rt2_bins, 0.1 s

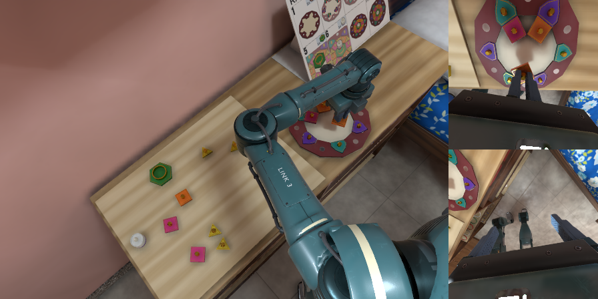R 371 -190 1053, 0 0 -100, 0 -100 0, 110. L 494 77 906, -1 0 -100, 44 -90 0, 11. Base. Camera 45 357 1668, 44 8 -89, -5 -99 -11

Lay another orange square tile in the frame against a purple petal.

0 128 128 128 128 128 128 0 130 120 121 128 129 134 237 128 128 128
